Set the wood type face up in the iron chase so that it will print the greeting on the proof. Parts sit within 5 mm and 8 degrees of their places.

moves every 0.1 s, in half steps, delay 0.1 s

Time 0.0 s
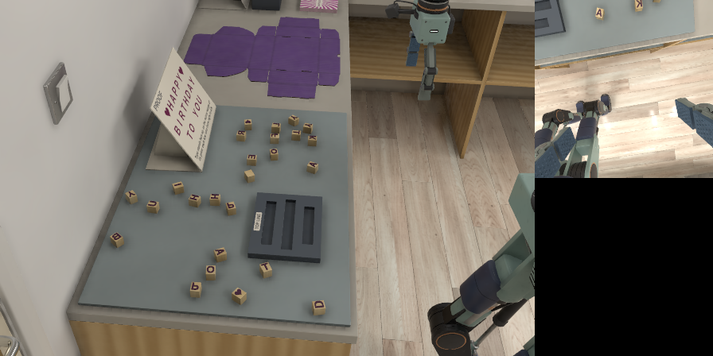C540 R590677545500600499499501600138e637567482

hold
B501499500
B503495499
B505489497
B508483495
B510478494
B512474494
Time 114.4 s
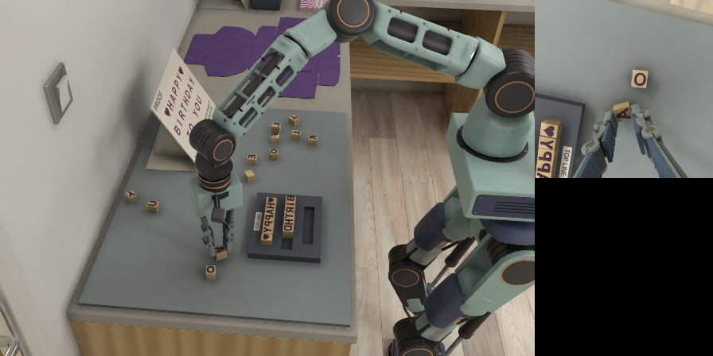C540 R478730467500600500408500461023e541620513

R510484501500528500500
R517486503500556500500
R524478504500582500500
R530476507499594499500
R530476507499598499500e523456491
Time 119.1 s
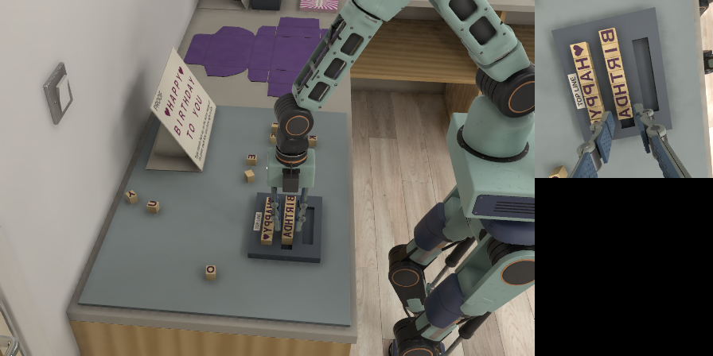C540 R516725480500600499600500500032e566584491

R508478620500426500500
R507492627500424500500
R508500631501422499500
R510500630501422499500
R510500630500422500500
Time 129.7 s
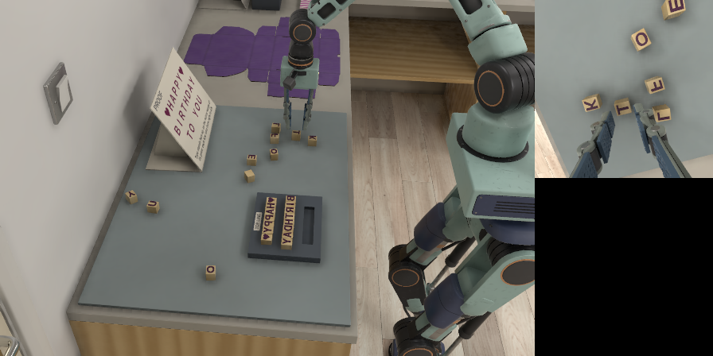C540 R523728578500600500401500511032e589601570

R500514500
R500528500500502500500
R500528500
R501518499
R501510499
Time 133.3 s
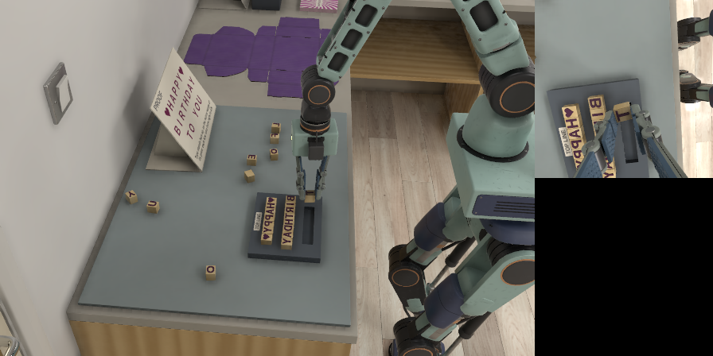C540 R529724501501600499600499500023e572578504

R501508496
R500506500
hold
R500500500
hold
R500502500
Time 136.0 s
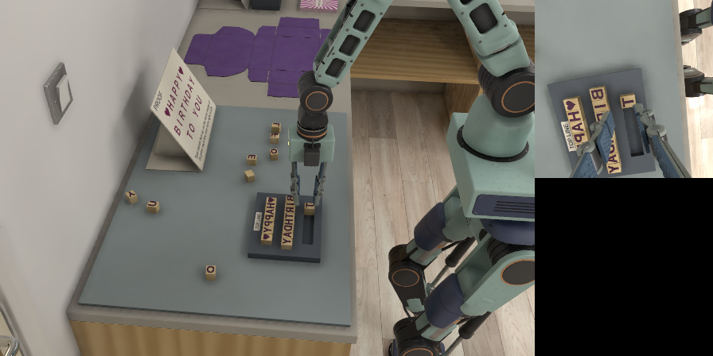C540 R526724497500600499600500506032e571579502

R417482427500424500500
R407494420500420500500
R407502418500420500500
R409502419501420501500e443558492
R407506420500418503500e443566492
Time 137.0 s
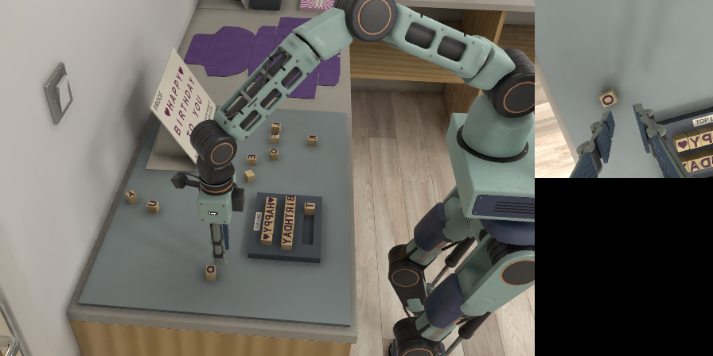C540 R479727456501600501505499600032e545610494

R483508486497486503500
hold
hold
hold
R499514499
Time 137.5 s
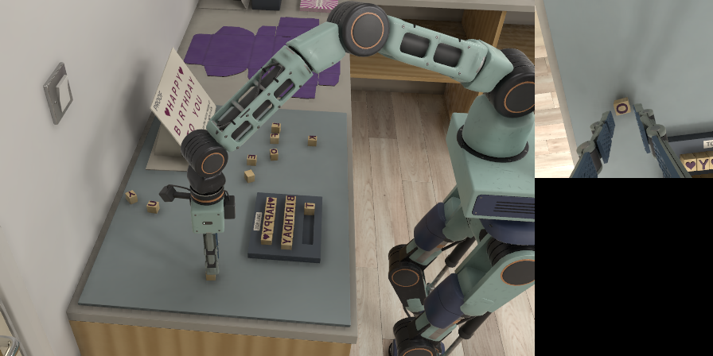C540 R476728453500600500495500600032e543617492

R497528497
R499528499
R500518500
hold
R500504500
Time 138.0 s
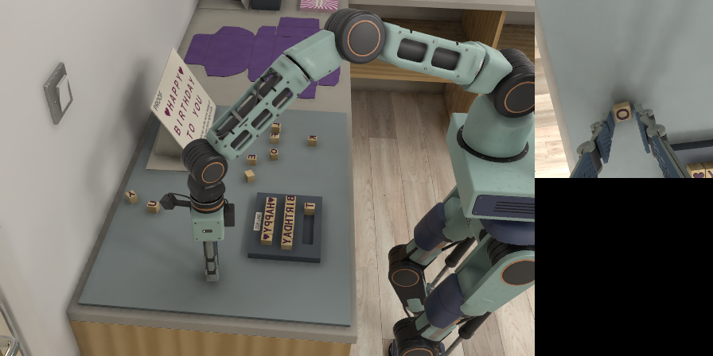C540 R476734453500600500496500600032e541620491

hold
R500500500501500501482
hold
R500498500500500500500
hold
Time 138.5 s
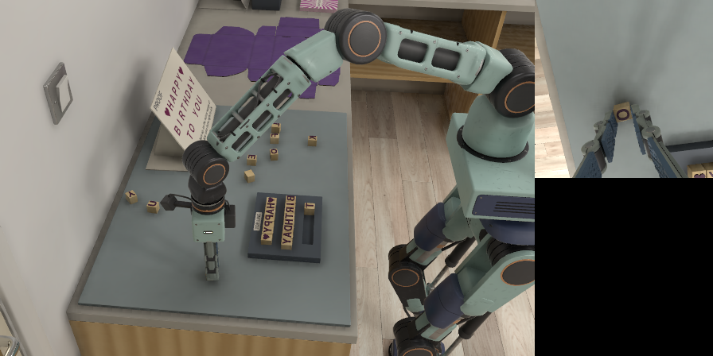C540 R476734453500600500495500600023e542620490

hold
hold
R499476499
R500452500500502500500
R510454507500512500500
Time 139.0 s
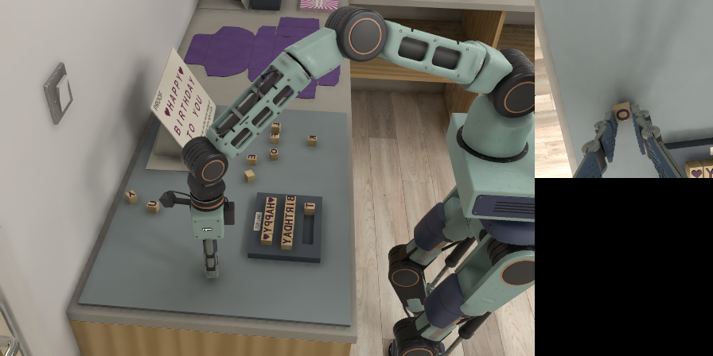C540 R475730453500600500496500600023e542619491

R523468517500524500500
R544464535499544499500
R564454549499566499500
R581466560500576497500
R590488568500578497500e553428521
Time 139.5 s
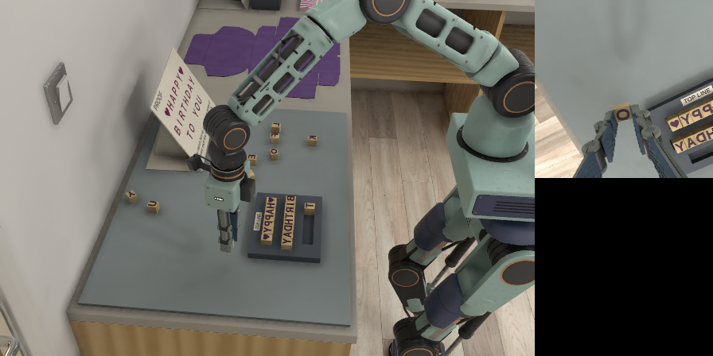C540 R487719462499600499536501593023e550602495

R594500573500580497500e554434519
R594500573500582497500e552442512
R594502570500582497500e552450507
R591506570503580497500e548458505
R588520567503578497500e534470502
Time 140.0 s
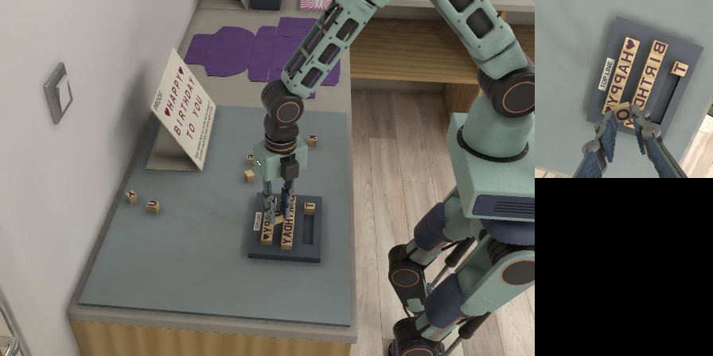C540 R513719482500600499591500541023e566584499

R578530560500570497500e520484500
R557528545501552499500e510492498
R534516525501532499500
R514512511501514499500
R503512503
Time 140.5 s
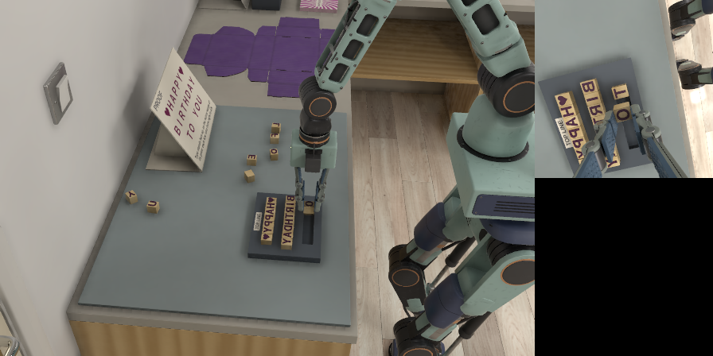C540 R529725494501600500600499492023e571579500

R500508500
R500502500500500500500
hold
hold
R500510503
R500518506
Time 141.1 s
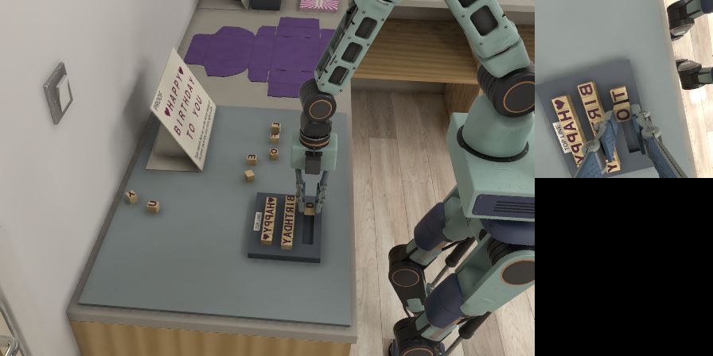C540 R529726494501600500600499491023e570580499

R499520504
R501518501
R501516501
R500514503
R500508503
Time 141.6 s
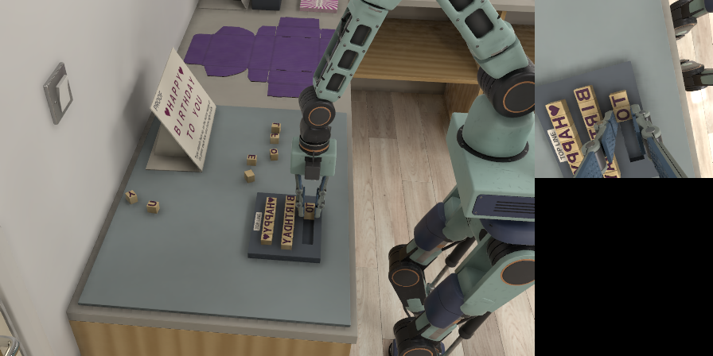C540 R529731495501600500600499491023e567583500

hold
hold
R500502503500500500510
R500502503500500500509
hold
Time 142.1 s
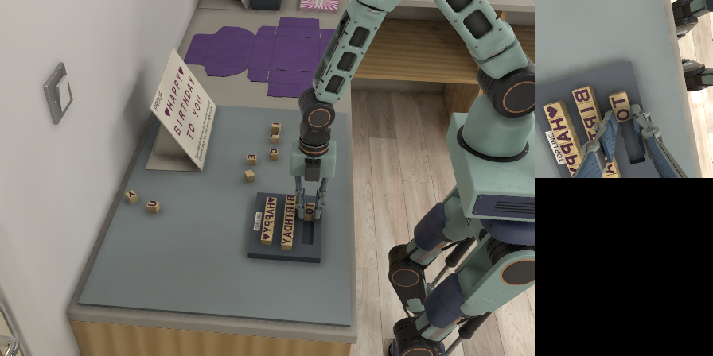C540 R529732495501600500600499491026e566583500

hold
hold
hold
R500478500
R499460501500502500500
R494462509500508500500
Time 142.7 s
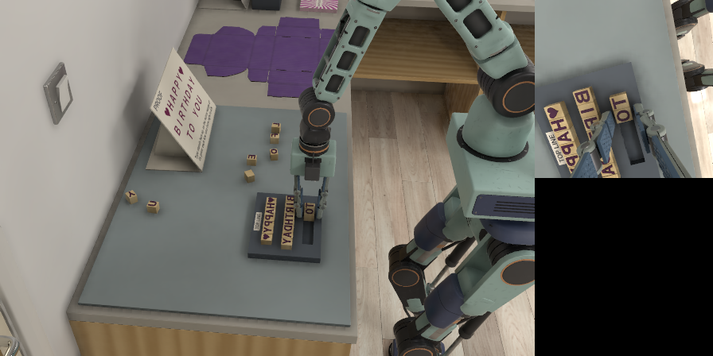C540 R529731495501600500600499491032e567582500

R482474519500518500500
R458476540500534500500
R440476561500548500500
R429486573500558500500
R422496577501560501500
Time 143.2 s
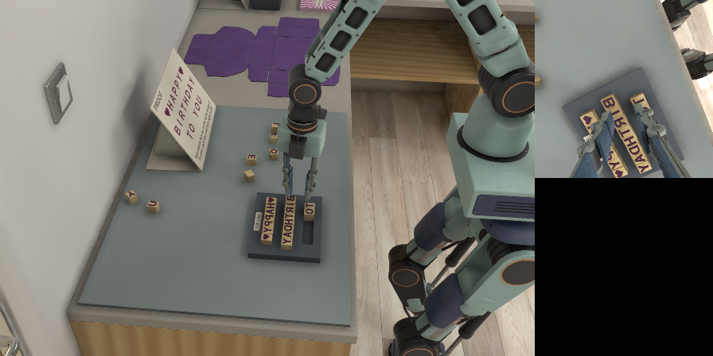C540 R520722504501600500594499467032e570580503

R420504579501560501500
R422510580501560501500
R427524574501558501500
R436532566501552501500
R452528549500538503500e466544520
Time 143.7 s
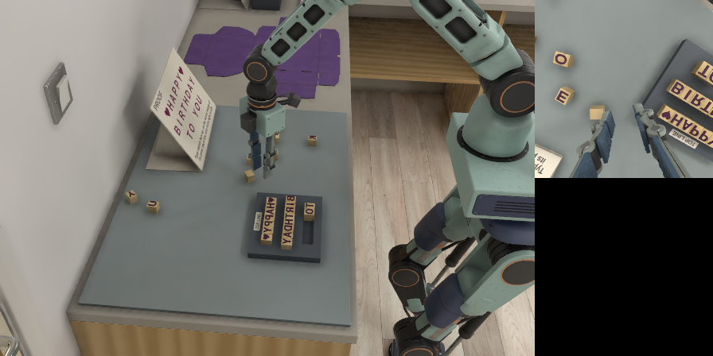C540 R499724525501600500561499421032e557592507

R471518530500524503500e482526516
R487506513e492512506
R496502501501504501500
R500500500501500501500
R500500500
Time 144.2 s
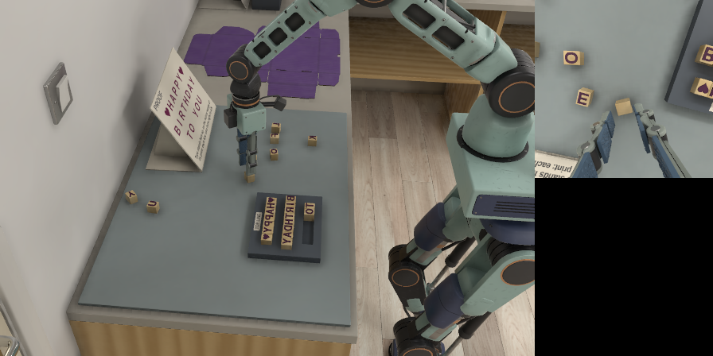C540 R491728532501600500543499410032e551599510

R500502500
R501516499500500500500
R501530499500502500500
R501528499
R500518500
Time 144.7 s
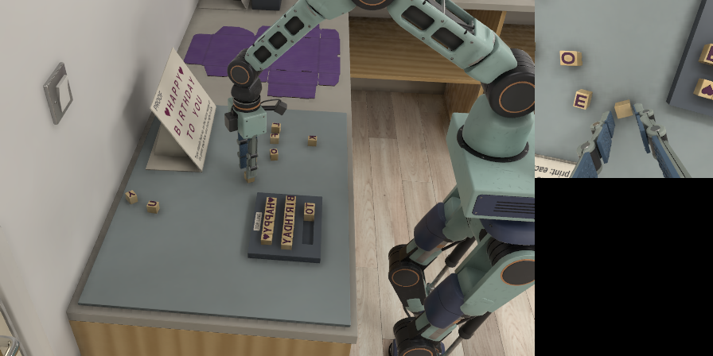C540 R492732532500600500543500410032e550601510

hold
R500504500
R500500500500500500482
hold
hold
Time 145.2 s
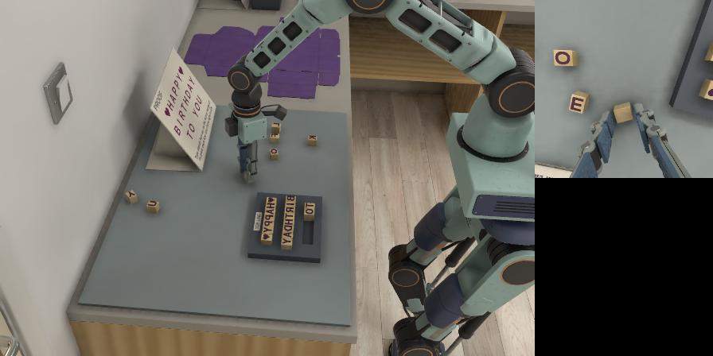C540 R492734532500600500542500409029e549602510

hold
hold
hold
R500474500
R501452499500498500500
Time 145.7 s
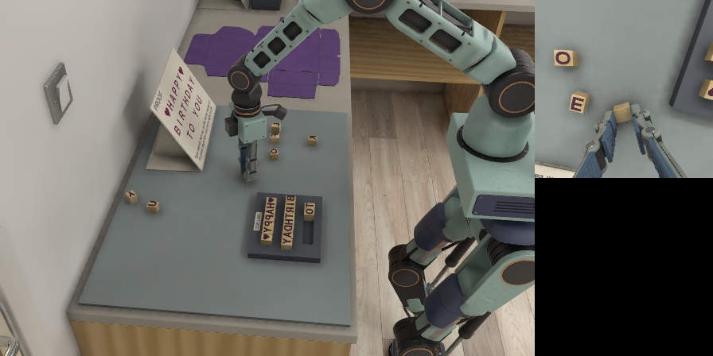C540 R492734532500600500542500409023e549602510

R510454490500492500500
R520468477500482500500
R535464456500466500500
R554456436501452499500
R568470419501444499500
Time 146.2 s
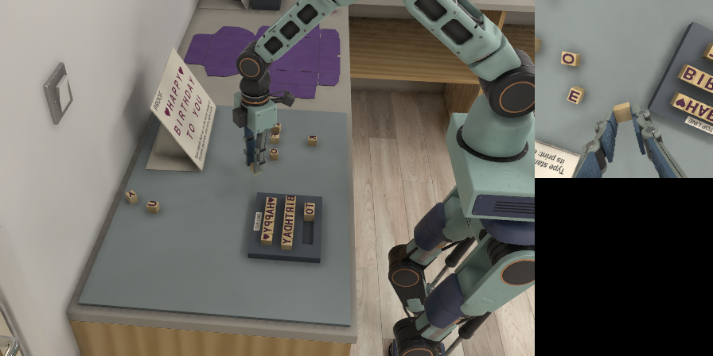C540 R498722525499600500560501420023e557592508

R574490410500440497500
R577502407499440499500
R577506407499440499500e537470485
R575518412500442497500
R567528420500446497500
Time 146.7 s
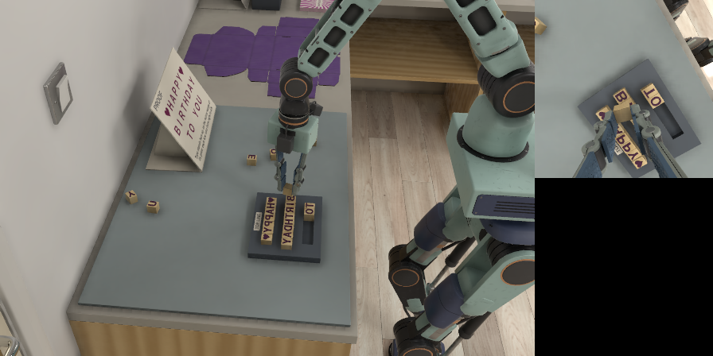C540 R519720501499600500594501465023e570580501

R549526442499460499500
R531518463499476499500
R513514484499490499500
R503512497
R500506500
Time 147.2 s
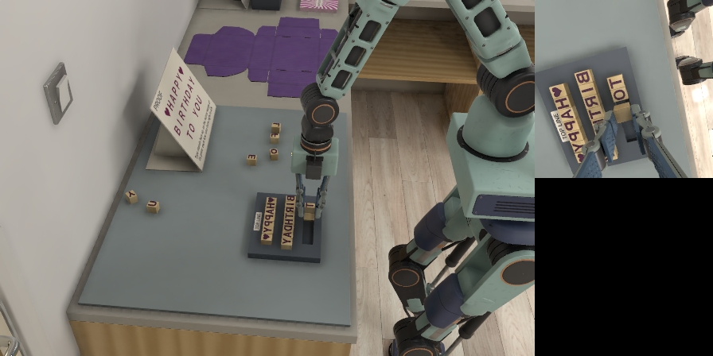C540 R528726489500600500600500491023e571579496

hold
hold
hold
R500510503
R501520504
R500520503
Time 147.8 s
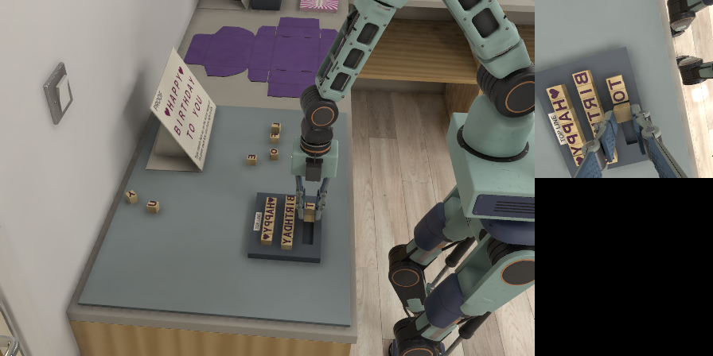C540 R529728490500600500600500491023e570580496

R500516503
R500516503
R500514503
R500508503
hold
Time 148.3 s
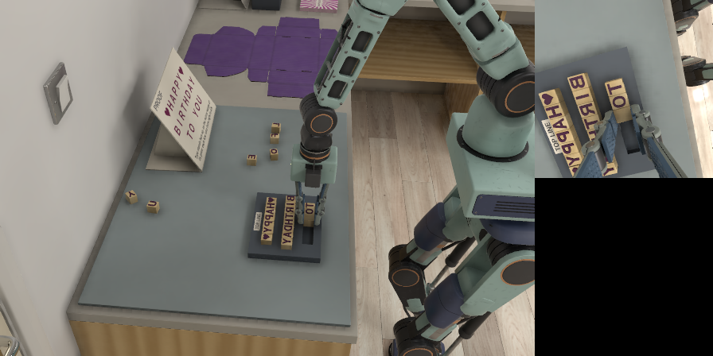C540 R529732490500600500600500491023e566583496

hold
R500502500500500500510
R500502500500500500509
hold
hold
hold
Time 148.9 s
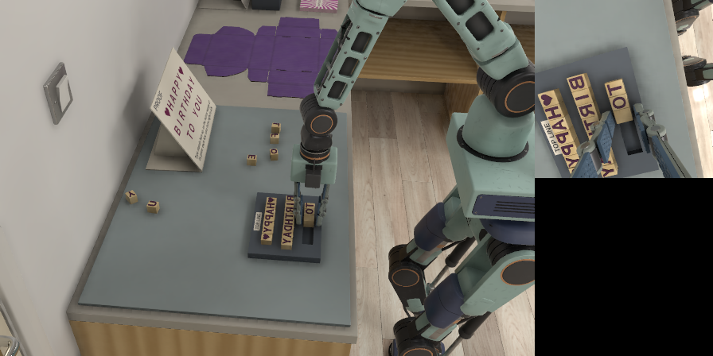C540 R529733490500600500600500491032e566583496

hold
R500478500
R499460501500498500500
R489460503500490503500
R475472506499478504500
R445470513499460507500
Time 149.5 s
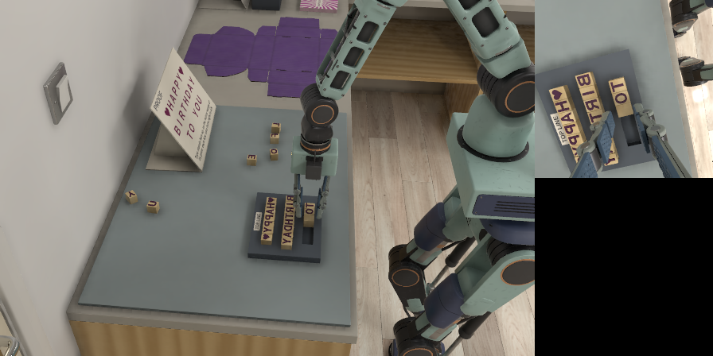C540 R528726491499600500600501494032e570580497

R420468522497442511500
R400478528497432514500
R393494529499430516500
R390500527500430517500
R390500529502430518500e464546571
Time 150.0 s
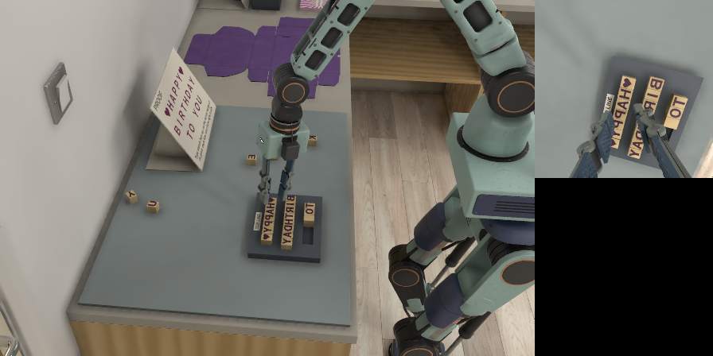C540 R505720496489599495588512546032e567583510

R387500529503430520500e464552571
R387502529506430523500e465556567
R390502527507432524500e467560560
R389502528509430525500
R389502528512432525500
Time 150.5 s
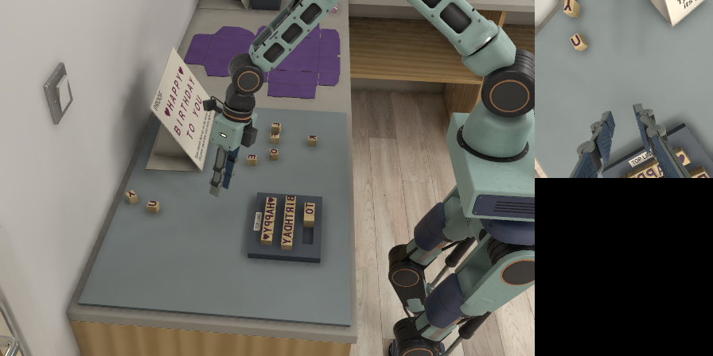C540 R474720504478597487537520591032e556598528

R390502527512434525500
R390504527513434527500
R390508527517434528500
R394518525519436530500
R401528521517440528500
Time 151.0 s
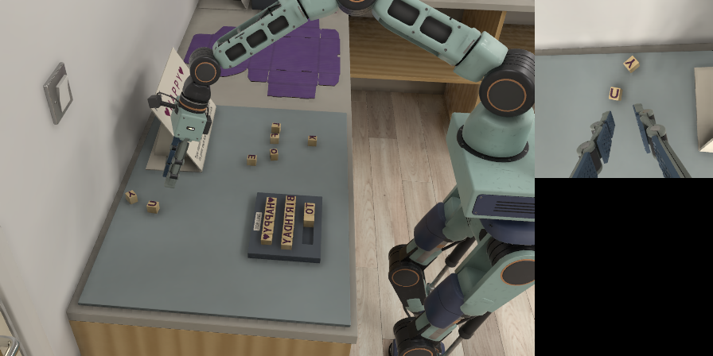C540 R444721512466592480471510595032e547621538

R431526516513458521500
R460518506509476514500
R480508500506488508500
hold
R497502497
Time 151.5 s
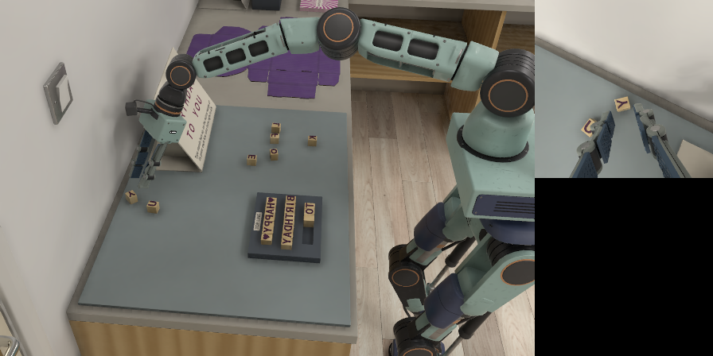C540 R427726516460588476439494579032e541642535

hold
hold
hold
hold
R489522492
R479542485500498500500
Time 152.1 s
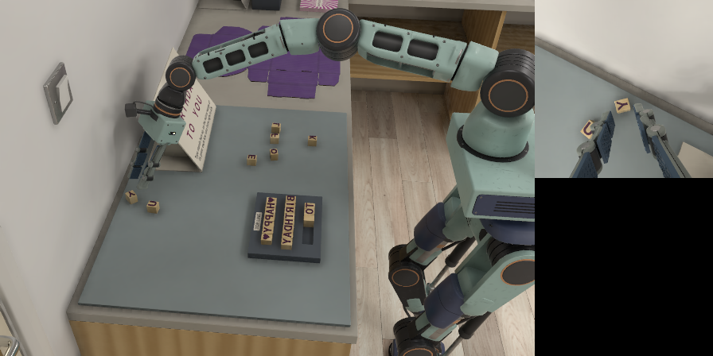C540 R427726515459588477440493579032e541642535

R481542485
R489522494
R494508500
R499504499
hold
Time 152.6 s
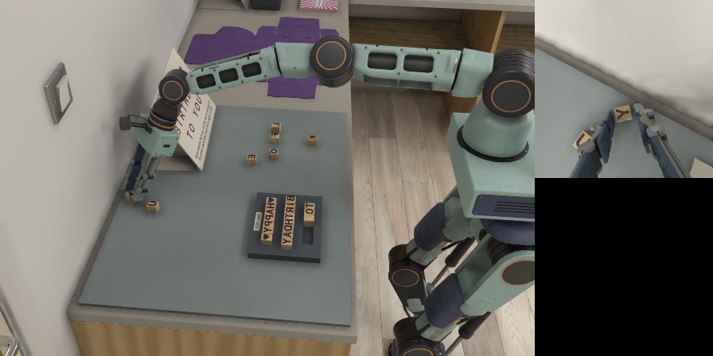C540 R423734513460588476439493579032e538654527

R500498500500500500482
hold
hold
hold
hold
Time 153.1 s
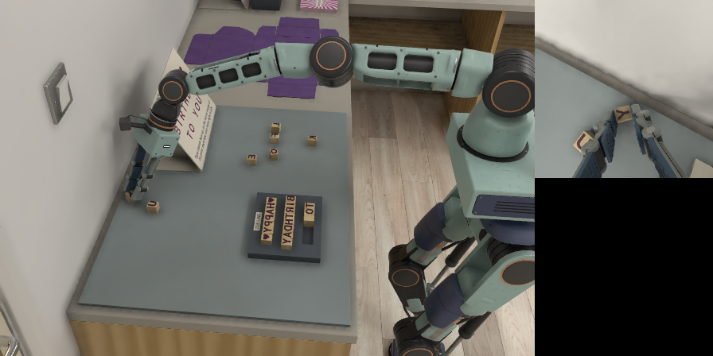C540 R423734513460588476439493579023e538654527

hold
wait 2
R500474500
R501452501500502500500
R513452498499510496500
R527466490497520492500
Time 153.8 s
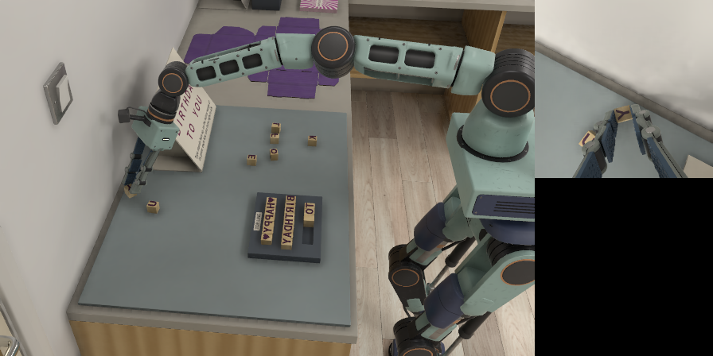C540 R424727513459588477440493580023e538649528

R549462481497536483500
R575454475496552476500e525386503
R597466469497562475500
R610488468498566473500
R616498465501570476500
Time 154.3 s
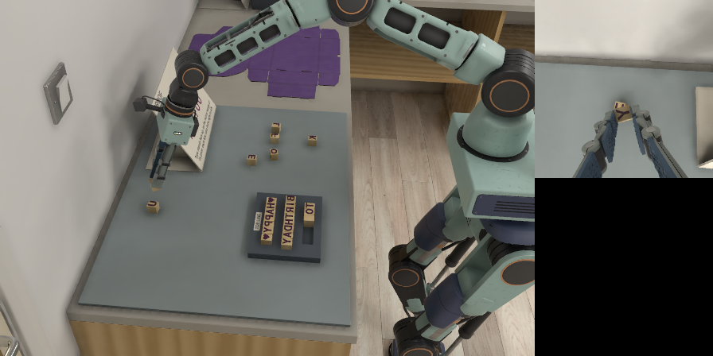C540 R443718507468594491481503598023e544621530

R614498463503570480500
R614498463504572482500
R614500463507572484500
R613500462510572487500e529452416
R613500462511572491500e529462419
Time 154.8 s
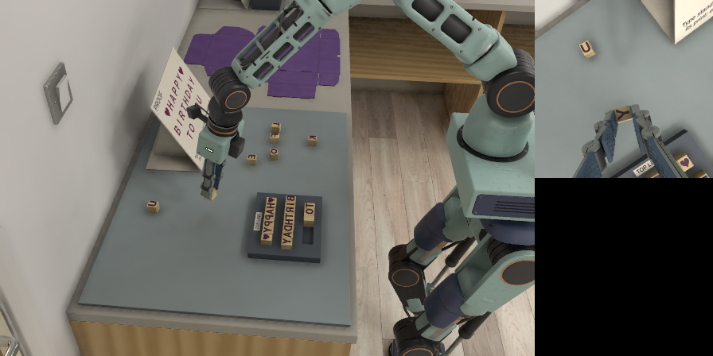C540 R475718498483598511547498588023e553597511

R613500462516574496500e530468415
R614500461518572498500
R614502461520570500500
R614506461521572504500
R609518464523568505500
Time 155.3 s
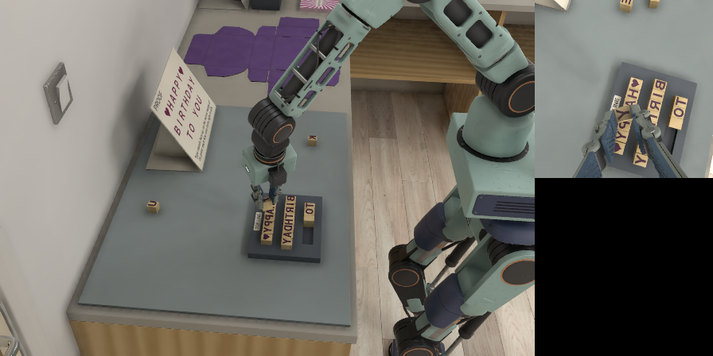C540 R507718489499595532592488536023e563588488

R599530465523562508500
R573530474518548507500
R545522485513530504500
R520514494506514503500
R507512499
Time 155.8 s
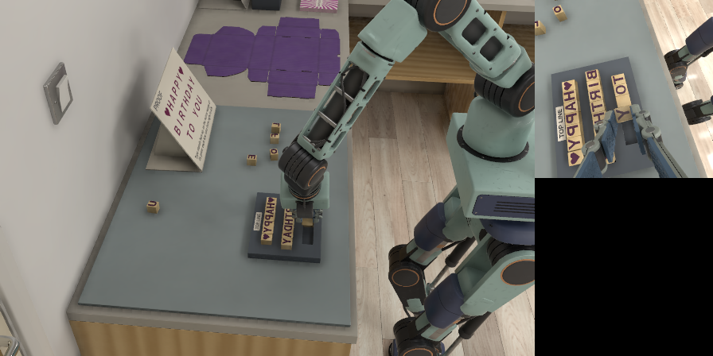C540 R527725482511588546599493491023e567591470

R501506499
R499502499
hold
hold
R500510503
R501518507
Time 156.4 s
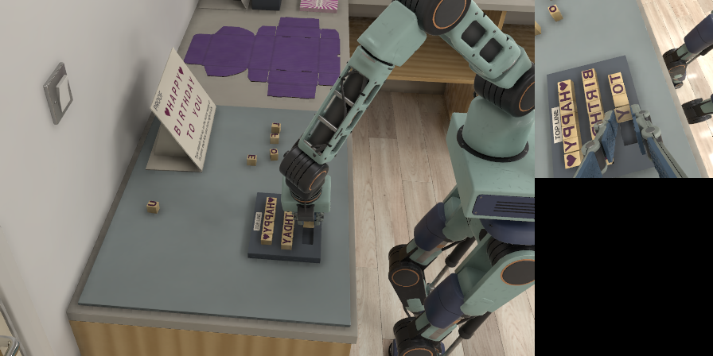C540 R527726482511588546599493491023e566592469

R500520506
R499518501
R499516501e490510502
R500514503e492508503
R500510503e496504501
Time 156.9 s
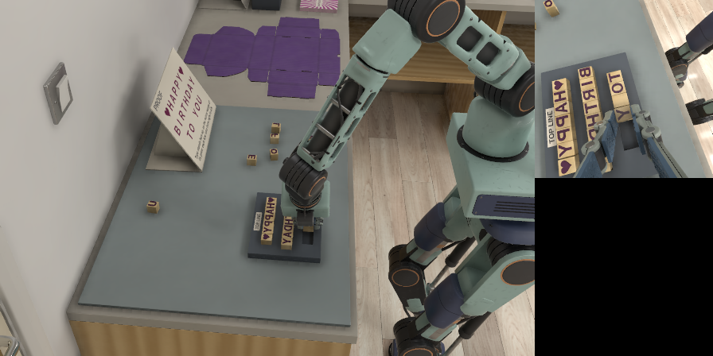C540 R528731483511588546599493490023e564595468

hold
R500500500
hold
R500500500500500500510
R500500500500500500509
hold
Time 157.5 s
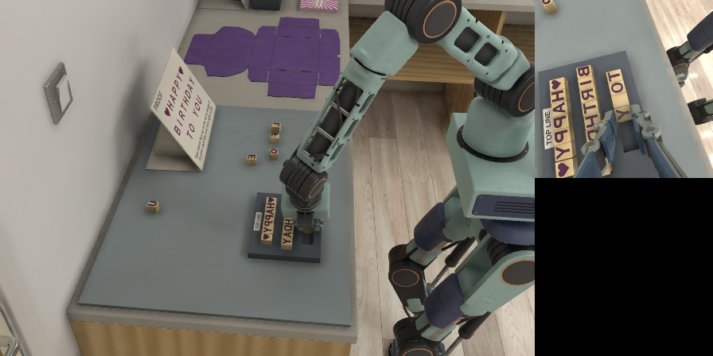C540 R528732484510588546599493491025e563596469

hold
hold
hold
R500476500
R500456503501502501500
R497456514499508504500
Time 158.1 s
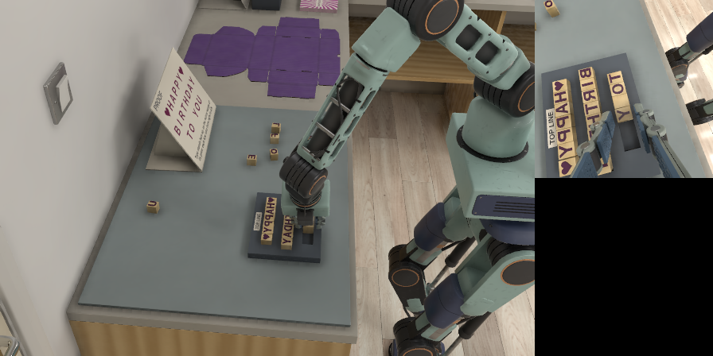C540 R527728484510588546599493491032e564594469

R492470531496516510500
R481478565490532518500
R474482595485548524500
R469488615483556526500
R466496623483560526500
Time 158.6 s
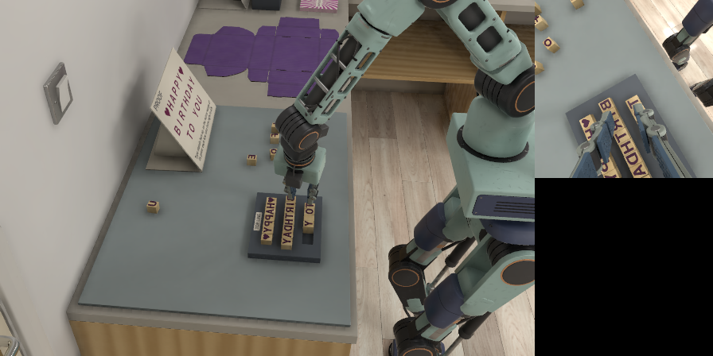C540 R523721500508593535592506462032e568586479

R466498623483562523500
R466500623482562521500e485498598
R466504623480562520500
R467510622480562517500
R469524615480560512500
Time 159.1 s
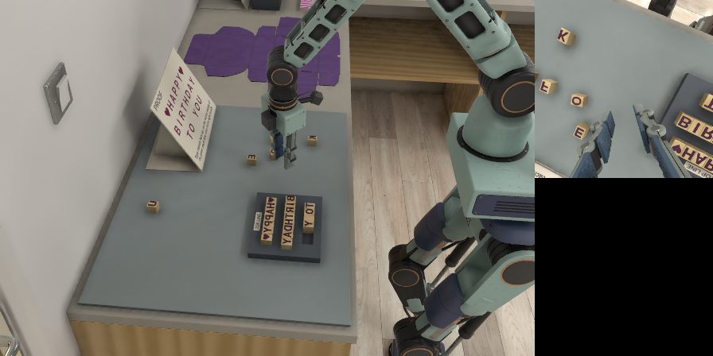C540 R513722534504599514552510415032e564584504

R471534604482556510500
R478532577487542507500
R488518544493524504500
R495508517497510503500
R499502504
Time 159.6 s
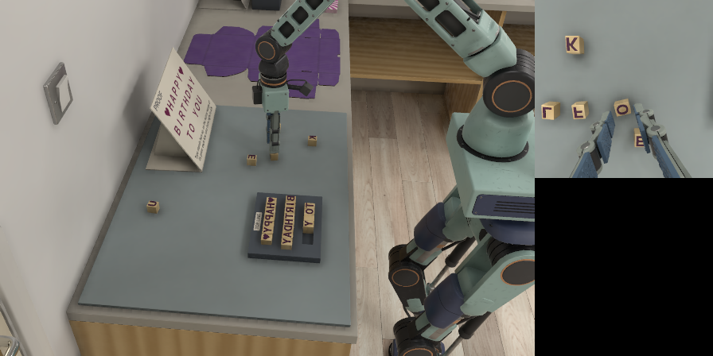C540 R507728555501600500515500401032e559594525

hold
R500500500500500500500
hold
R500502500
R500516497
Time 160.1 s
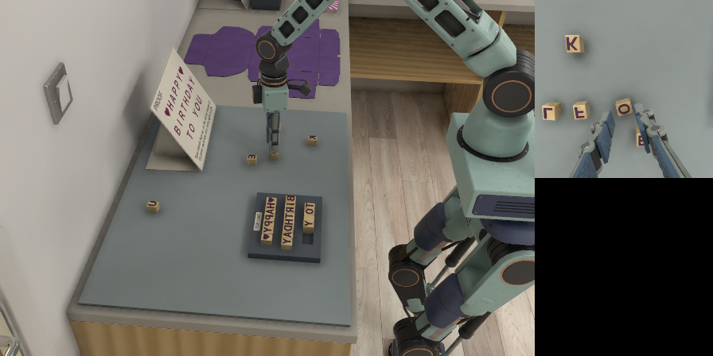C540 R507728555500600500515500401032e559594526

R501530499500502500500
R500528500
R500518500
R500508500
hold
